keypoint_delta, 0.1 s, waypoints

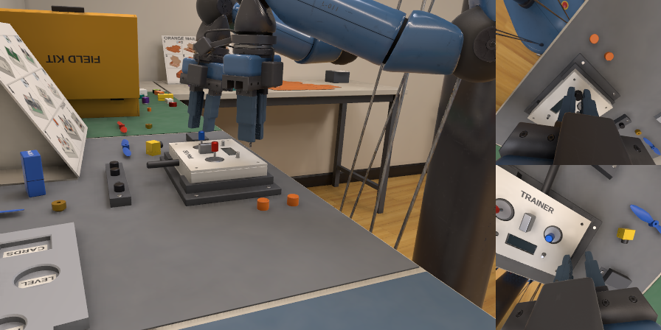R -89 159 773, -13 99 -4, -87 -10 48, 25. L 9 141 624, 0 100 0, -57 0 -83, 14. Base. Camera 238, 1 30 95, 100 -3 0

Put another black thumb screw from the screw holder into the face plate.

R442501445518501520507503487 L512519502510500512493500489 B500500500
